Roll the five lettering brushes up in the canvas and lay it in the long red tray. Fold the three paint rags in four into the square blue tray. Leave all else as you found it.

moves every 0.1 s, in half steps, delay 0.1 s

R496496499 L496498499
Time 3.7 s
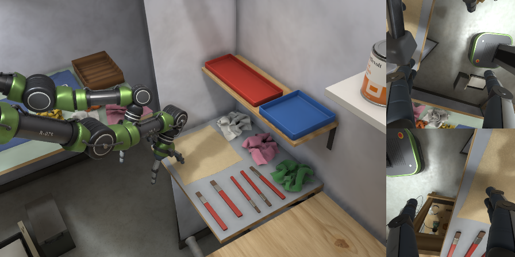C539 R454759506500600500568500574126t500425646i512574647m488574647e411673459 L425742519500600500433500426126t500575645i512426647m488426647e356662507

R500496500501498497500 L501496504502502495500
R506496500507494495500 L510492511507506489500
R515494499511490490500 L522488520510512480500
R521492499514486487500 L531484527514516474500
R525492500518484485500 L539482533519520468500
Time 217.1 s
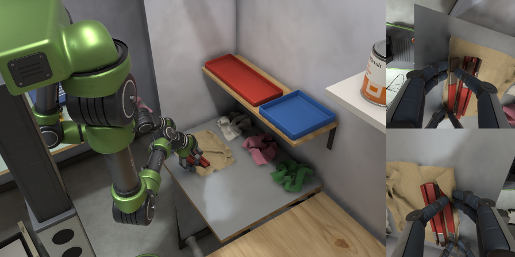C539 R480763516516598510423519439006t500489645i512512646m488512646e443700416 L457764544517598510577481560010t500516645i512489647m488489646e356694496

Rt500504500i500495500m500496500 Li500505500m500505500
Rt500504500i500495500m500496500 Li500504500m500505500
Rt500505500i500495500m500496500 Lt500499500i500501500m500500499
Rt500505500i500495500m500495500 Lt500492497i500505498m500504498
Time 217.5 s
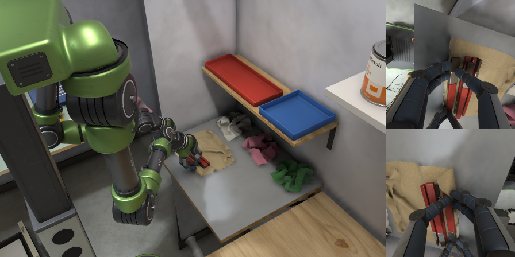C539 R480763516516598510423519439000t500493645i512507647m488507647e443700416 L457764544516598510577481560005t500516646i512494647m488494646e356694496

Rt500505500i500494500m500495500 Lt500484494i500511495m500509496
Rm500494499 Lt500480490i500515492m500514493
Rt500507497i500494497m500495498 Lm500512494
Rt500516492i500487493m500488494 Lt500488494i500511494m500510495
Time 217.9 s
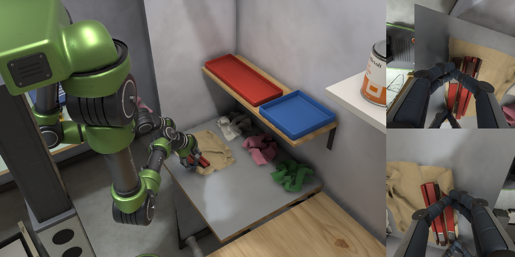C539 R480763516516598510423519439000t500494647i512505648m488505648e443700416 L457764544516598510577481560000t500505641i512500644m488499643e356694496

Rt500523487i500481490m500482491 Lt500504505i500500503m500498504
Rt500524486i500480490m500482491 Li500497503m500496504
Lt500501503i500496502m500497502
Rt500521487 Lt500497501i500501500m500503500
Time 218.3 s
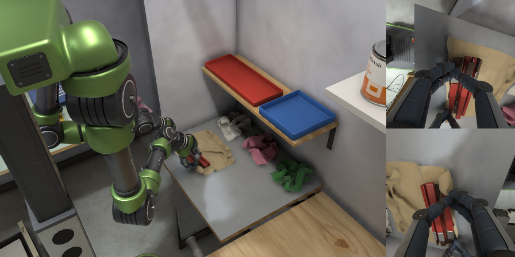C539 R480763516516598510423519439000t500497645i512505648m488501646e443700416 L457764544517598510577481560000t500508645i512498647m488497647e356694496

Lt500495500
Lt500495500m500503500
Lt500495498i500505498m500505498
Lt500487493i500512494m500512494
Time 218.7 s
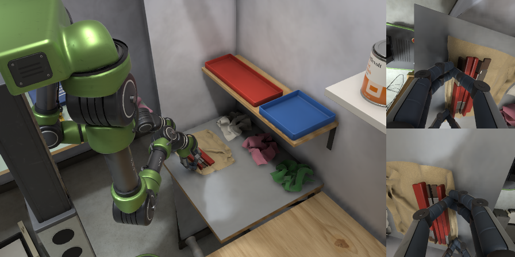C539 R480763516516598510423519439000t500498645i512505648m488501646e443700416 L457764544516598510577481560000t500506646i512497647m488497648e356694496

Lt500480488i500518491m500518491
R499500498 Lt500479487i500518490m500518490
Li500517491
Lt500481489
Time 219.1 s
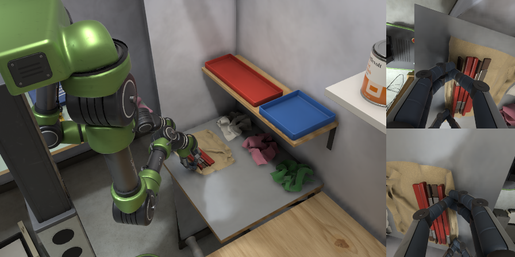C539 R480763516516598510423519439000t500498645i512505648m488501646e443700416 L457764544516598510577481560000t500502644i512500646m488500646e356694496

hold
Lt500503501i500497500m500497500
Li500495500m500495500
Lt500503501i500496500m500496500
Lt500486492i500513494m500513494
Lt500480488i500519491m500519491
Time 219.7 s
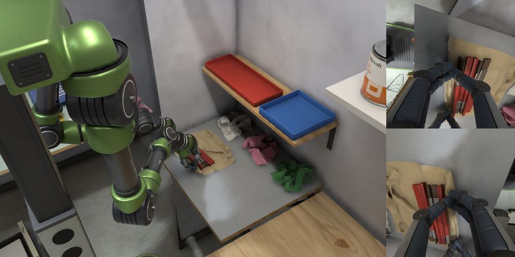C539 R480763516516598510423519439000t500498645i512505648m488501646e443700416 L457764544516598510577481560000t500504644i512497646m488497646e356694496

Lt500481489
Li500517492m500517492
Li500516492
Lt500498499i500500499m500500499
Lt500503501i500496500m500496500
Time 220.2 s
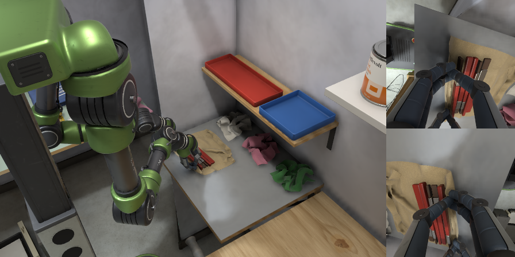C539 R480763516516598510423519439000t500498645i512505648m488501646e443700416 L457764544516598510577481560000t500503644i512499646m488499646e356694496

Li500496500m500496500
Lt500501500i500499500m500499500
Lt500496499i500506499m500506499
R497498497 Lt500495498m500507498
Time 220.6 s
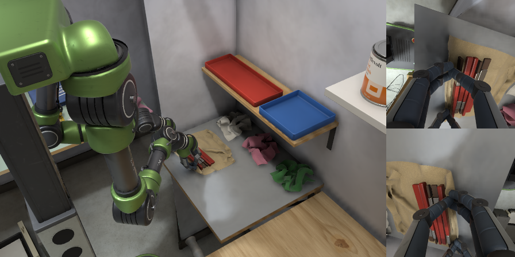C539 R480763516516598510423519439000t500498645i512505648m488501646e443700416 L457764544516598510577481560000t500504644i512497646m488497646e356694496

R495498493498500505500 L497496499t500503500i500498500m500498500
R492498488496502508500 L497492497499500503500t500513501i500487500m500487500
R490500484493502511500 L497488497t500517501i500482500m500482500
R488500479493504511500 L497486497499500503500
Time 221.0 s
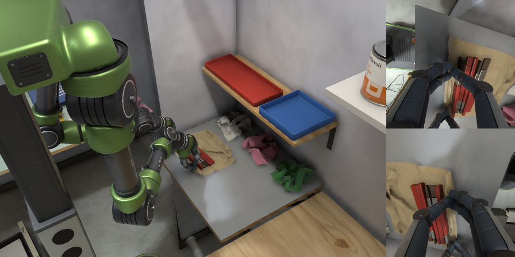C539 R479763515513599508422515439000t500498645i512505648m488501646e443700415 L457763544516598509578482561008t500514645i512489646m488489646e356694496

R490502476495504510500 L497486497499500503500
R491502475495506510500 L495486498
R493502473 L497484497497500503500
R493500473496504508500 L497484497497500503500
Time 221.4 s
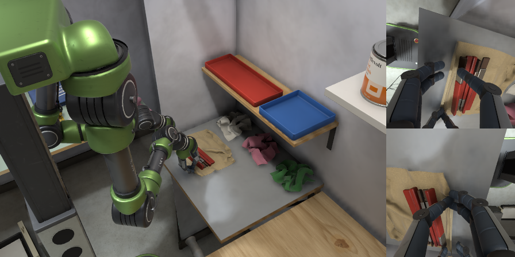C539 R477764511508600505420509441000t500498645i512505648m488501646e443700414 L456761544514599509578483561024t500521645i512480647m488480646e356694496

R495500472 L496486495498500505500
R495500474498502505500 L494486496
R497500473499502503500 L492486496498500505500
R496500472 L492486496
